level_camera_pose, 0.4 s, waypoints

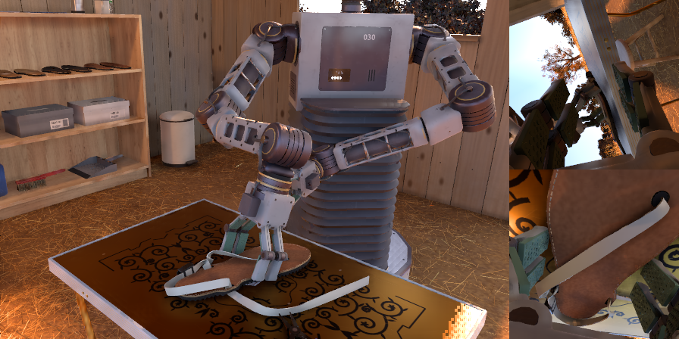R -6 439 724, -28 94 -20, 57 0 -82, 97. L 55 423 1005, -65 19 -74, 16 98 11, 52. Camera 1056, 1 33 94, 100 -2 0
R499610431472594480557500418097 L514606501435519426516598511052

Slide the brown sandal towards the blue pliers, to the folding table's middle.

R502610423472594480557499418095 L514606501435520427516598512051
